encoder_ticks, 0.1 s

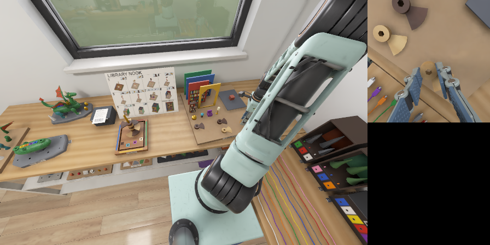R joints 48 33 6 111 -6 36 -97, 364 -316 872, 0 0 -100, 85 -52 0, 29. Torso joints 354. Base. Head -10 55. Camera -9 122 1479, 56 -10 -82, -17 -99 0
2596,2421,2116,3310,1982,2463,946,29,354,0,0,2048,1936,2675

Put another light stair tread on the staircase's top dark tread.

2515,2354,2100,3377,2004,2462,1088,20,354,0,0,2048,1937,2675
